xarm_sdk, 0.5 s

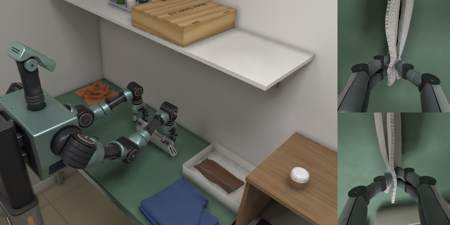R 665 -114 90, 13 6 -99, 99 0 13, 3, tips 0 -11 146, 12 8 148, -12 9 147. L 666 116 90, 13 -7 -99, -99 -1 -13, 1, tips 0 11 145, 12 -7 147, -12 -8 147. Base. Camera -318 -1038 1243, 59 56 -58, 71 -70 4
right.set_servo_cartesian([665.1, -114.4, 90.1, 172.6, -3.4, 90.2])
right.set_gripper_position(17)
right.move_thumb(0.0, -10.9, 146.2)
right.move_index(11.5, 8.2, 147.5)
right.move_middle(-11.5, 9.2, 147.2)
left.set_servo_cartesian([666.0, 115.6, 89.5, -172.4, -3.9, -90.2])
left.set_gripper_position(7)
left.move_thumb(0.0, 10.5, 145.3)
left.move_index(11.5, -7.2, 146.9)
left.move_middle(-11.5, -8.0, 146.6)
base.move(0.0, 0.0, 0.0)

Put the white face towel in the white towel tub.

right.set_servo_cartesian([673.6, -114.5, 135.3, 165.5, -3.6, 91.0])
right.set_gripper_position(0)
right.move_thumb(0.0, 9.6, 135.8)
right.move_index(11.5, -8.3, 139.8)
right.move_middle(-11.5, -6.5, 140.2)
left.set_servo_cartesian([674.4, 115.8, 134.4, -165.3, -3.7, -90.6])
left.set_gripper_position(0)
left.move_thumb(0.0, -6.9, 136.6)
left.move_index(11.5, 7.5, 140.1)
left.move_middle(-11.5, 5.3, 140.8)
